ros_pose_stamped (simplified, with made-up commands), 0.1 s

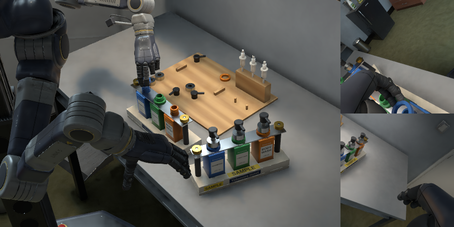R 271 -521 384, 0 0 -100, 98 20 0, 96, tips 15 -12 123, 21 106 124, 4 106 125, -13 107 122, -28 104 102. L 330 120 176, 0 0 -100, 12 99 0, 33, tips 15 -21 124, 24 -69 126, 6 -69 125, -10 -43 56, -22 -42 51. Base. Camera 212 -1287 1160, 10 77 -63, 98 -19 -7
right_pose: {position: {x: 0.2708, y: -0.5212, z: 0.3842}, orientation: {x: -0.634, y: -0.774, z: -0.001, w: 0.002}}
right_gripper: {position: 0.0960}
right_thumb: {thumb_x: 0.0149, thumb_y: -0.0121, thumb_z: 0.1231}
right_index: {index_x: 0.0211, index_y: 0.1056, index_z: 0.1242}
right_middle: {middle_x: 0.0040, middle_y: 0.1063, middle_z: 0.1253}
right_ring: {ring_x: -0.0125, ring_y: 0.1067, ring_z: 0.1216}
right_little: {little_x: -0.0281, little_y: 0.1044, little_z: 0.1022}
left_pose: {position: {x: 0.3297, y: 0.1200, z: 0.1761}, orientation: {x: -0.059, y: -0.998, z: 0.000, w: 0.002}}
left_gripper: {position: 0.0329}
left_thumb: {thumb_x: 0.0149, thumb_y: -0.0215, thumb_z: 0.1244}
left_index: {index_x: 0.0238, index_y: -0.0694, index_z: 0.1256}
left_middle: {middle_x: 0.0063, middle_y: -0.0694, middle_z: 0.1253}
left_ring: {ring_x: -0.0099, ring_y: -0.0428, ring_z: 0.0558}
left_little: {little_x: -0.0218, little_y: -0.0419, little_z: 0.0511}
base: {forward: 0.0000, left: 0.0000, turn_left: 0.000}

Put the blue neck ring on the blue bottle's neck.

right_pose: {position: {x: 0.2706, y: -0.5211, z: 0.3842}, orientation: {x: -0.634, y: -0.774, z: -0.001, w: 0.002}}
left_pose: {position: {x: 0.3302, y: 0.1203, z: 0.1747}, orientation: {x: -0.058, y: -0.998, z: 0.000, w: 0.002}}
left_gripper: {position: 0.0182}
left_thumb: {thumb_x: 0.0159, thumb_y: -0.0358, thumb_z: 0.1215}
left_index: {index_x: 0.0227, index_y: -0.0620, index_z: 0.1233}
left_middle: {middle_x: 0.0062, middle_y: -0.0619, middle_z: 0.1230}
left_ring: {ring_x: -0.0100, ring_y: -0.0431, ring_z: 0.0557}
left_little: {little_x: -0.0215, little_y: -0.0419, little_z: 0.0511}
base: {forward: -0.0001, left: 0.0000, turn_left: 0.000}
